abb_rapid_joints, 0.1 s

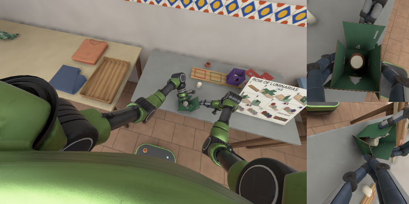R joints 17 16 76 5 -92 -93, 570 -256 76, 17 68 -71, 17 69 70, 0, tips 0 27 138, 12 23 156, -12 20 154. L joints -24 33 51 43 -102 31, 561 -126 91, 12 -42 -90, -97 -26 0, 86, tips 0 51 145, 12 -52 146, -12 -52 146. Torso joints 723. Base. Camera 95 15 908, 43 12 -90, 27 -96 0
T_ROB_R: MoveAbsJ [16.6,15.9,75.8,4.7,-91.7,-92.7], vmax, fine, tool0;
T_ROB_R: g_MoveTo 0.0;
T_ROB_R: Set_thumb [0.0,26.6,138.2];
T_ROB_R: Set_index [11.5,23.3,155.5];
T_ROB_R: Set_middle [-11.5,19.7,154.4];
T_ROB_L: MoveAbsJ [-24.1,32.5,51.2,42.8,-101.8,31.4], vmax, fine, tool0;
T_ROB_L: g_MoveTo 86.2;
T_ROB_L: Set_thumb [0.0,51.1,145.3];
T_ROB_L: Set_index [11.5,-51.8,146.4];
T_ROB_L: Set_middle [-11.5,-52.4,146.5];
Set_torso [722.6];
Set_base [0.0,0.0,0.0];

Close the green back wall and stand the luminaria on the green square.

T_ROB_R: MoveAbsJ [14.0,13.8,80.6,4.9,-94.4,-90.0], vmax, fine, tool0;
T_ROB_R: Set_thumb [0.0,34.2,131.9];
T_ROB_R: Set_index [11.5,17.5,153.6];
T_ROB_R: Set_middle [-11.5,15.8,153.3];
T_ROB_L: MoveAbsJ [-24.2,32.5,51.1,42.7,-101.7,31.4], vmax, fine, tool0;
T_ROB_L: g_MoveTo 71.2;
T_ROB_L: Set_thumb [0.0,36.3,144.9];
T_ROB_L: Set_index [11.5,-39.2,146.5];
T_ROB_L: Set_middle [-11.5,-40.8,146.8];
Set_base [0.1,0.0,0.0];
